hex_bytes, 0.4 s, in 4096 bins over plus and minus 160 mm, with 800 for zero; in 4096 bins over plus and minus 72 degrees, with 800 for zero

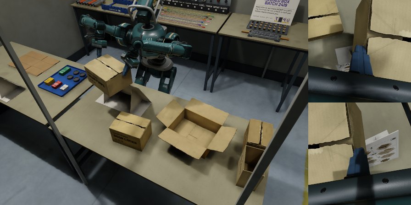R -407 767 1260, -14 90 -41, -74 18 65, 0. L -216 770 1076, -46 87 -16, -61 -19 77, 0. Base. Camera 1170, -3 69 72, 100 4 0

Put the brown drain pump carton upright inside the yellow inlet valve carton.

800800800800800800FF0800800800800800800FF78008CC80A
